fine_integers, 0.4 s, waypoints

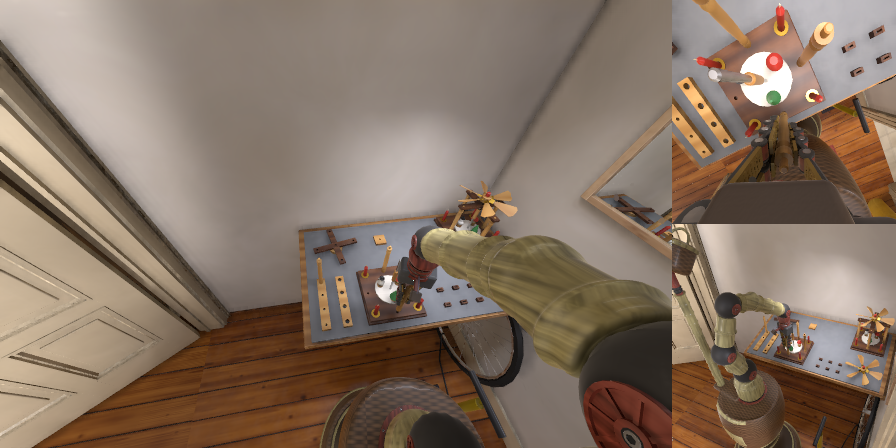R 383 -19 149, 0 0 -100, -26 -97 0, 15. Base. Camera 55 193 825, 69 1 -72, 2 -100 0
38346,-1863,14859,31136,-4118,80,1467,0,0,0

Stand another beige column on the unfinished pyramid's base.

38260,-1838,14550,31142,-4120,74,0,9,-1,0
